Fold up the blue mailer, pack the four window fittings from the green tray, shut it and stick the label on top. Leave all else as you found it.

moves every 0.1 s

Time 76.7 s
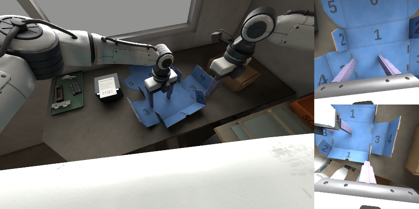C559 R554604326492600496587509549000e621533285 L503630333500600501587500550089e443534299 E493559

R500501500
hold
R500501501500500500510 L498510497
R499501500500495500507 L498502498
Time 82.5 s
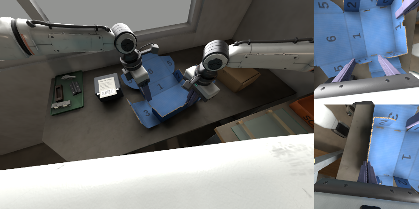C559 R536619324497600505448494585002e608538297 L485613335513599506551499414088e414528294 E493559

L517495475498500499494
L517500474
L516504475497501499489
L514509478
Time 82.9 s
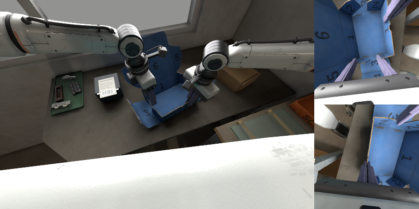C559 R536619324497600505448494585002e608538297 L491611326513599507550500414077e415526295 E493559

L510512483
L505515489499500501500
L501517495502500502500
L499515499
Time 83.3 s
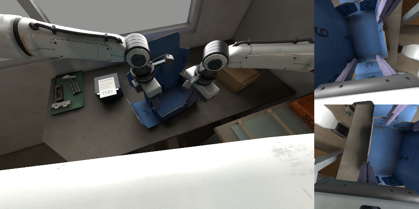C559 R536619324496600506448493585002e608538297 L495613322511599510550503413076e418526296 E493559

hold
hold
R500506501500502500510 L498514500
R501504501499501500524 L498515500498499500496
R501496500 L498515499
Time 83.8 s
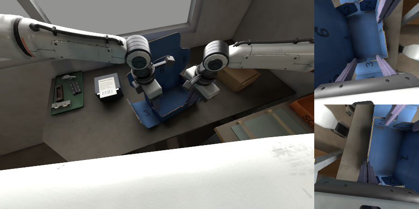C559 R536619324496600505448494585006e609538297 L495613322511599510550503414075e418525296 E493559

R502486501500501500522 L498516499498500500500
R503474505500505501500
R506470510498513502494
R510475520496527503500
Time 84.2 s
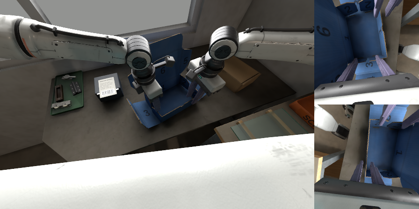C559 R538610325495600505456494590028e611534295 L495613321511599510550503414070e418526296 E493559

R512482528495540505487e503492496
R513487532494545506500e503494497 Le502504501
R514488534494545506487e502497498
R514489534494545506500e501498499
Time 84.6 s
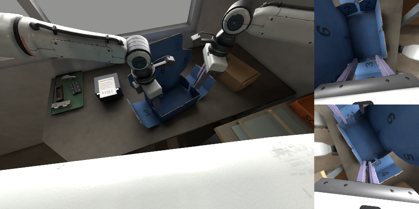C559 R544602338489599501519501598008e612532294 L495613321511599510550503414070e418525296 E493559

R514489535495546506492e500498500
R516490535495546505500e500499500
R518493535495543505507e498499502
R523498534493527508500
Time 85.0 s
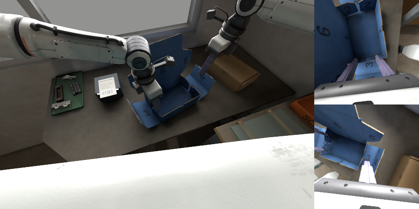C559 R551598353481598503577513563000e612532294 L495613321511599510550503414070e418525296 E493559

R529503533493511510509
R530511529493502511500
R527517524493499511504
R517526516495499509500
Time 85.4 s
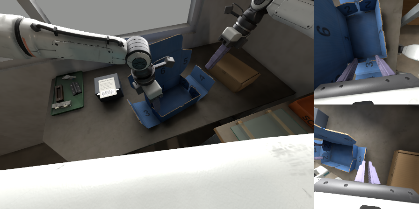C559 R563602366465594493578533553012e607536298 L495614321511599510550503414070e418525296 E493559

R506534508497499506500
R497535500498499503500
R491531496499500502500
R489522495500500501500
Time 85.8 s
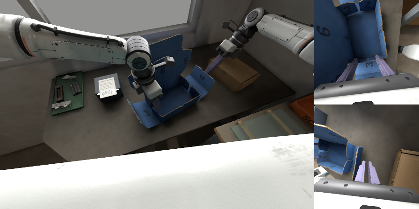C559 R563615366459590489575540553012e603544300 L495614321511599510550503414070e418525296 E493559

R491512495500500500503
R495505498
hold
hold
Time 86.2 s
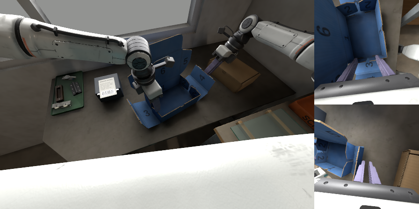C559 R560618364459590490575540553015e604546299 L495614321511599510550503414070e418525296 E493559

hold
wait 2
R491497497497499502533e497495503
R482493492495499504500e496498504
R479492491493499507500e493503504
